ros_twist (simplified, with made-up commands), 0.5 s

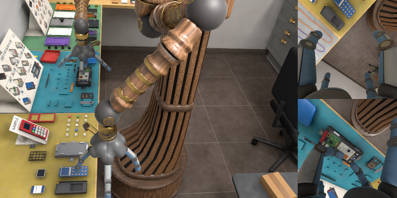R 407 -112 901, -1 0 -100, 10 99 0, 33, tips 0 -26 163, 146 0 157, 0 26 163, -146 0 157. L 262 686 1020, 0 0 -100, 0 -100 0, 195, tips 0 110 179, 110 0 179, 0 -110 179, -110 0 179. Base. Camera 255 1367 1937, -13 -76 -64, -99 9 9

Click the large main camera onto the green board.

right_twist: {linear: {x: 0.000, y: 0.001, z: -0.005}, angular: {x: -0.01, y: 0.00, z: 0.21}}
right_gripper: {position: 0.032}
right_thumb: {thumb_x: 0.000, thumb_y: 0.000, thumb_z: 0.000}
right_index: {index_x: 0.000, index_y: 0.000, index_z: 0.000}
right_middle: {middle_x: 0.000, middle_y: 0.000, middle_z: 0.000}
right_ring: {ring_x: 0.000, ring_y: 0.000, ring_z: 0.000}
left_twist: {linear: {x: 0.000, y: 0.000, z: 0.000}, angular: {x: 0.00, y: 0.00, z: 0.00}}
left_gripper: {position: 0.195}
left_thumb: {thumb_x: 0.000, thumb_y: 0.000, thumb_z: 0.000}
left_index: {index_x: 0.000, index_y: 0.000, index_z: 0.000}
left_middle: {middle_x: 0.000, middle_y: 0.000, middle_z: 0.000}
left_ring: {ring_x: 0.000, ring_y: 0.000, ring_z: 0.000}
cmd_vel: {linear: {x: 0.000, y: 0.000}, angular: {z: 0.000}}
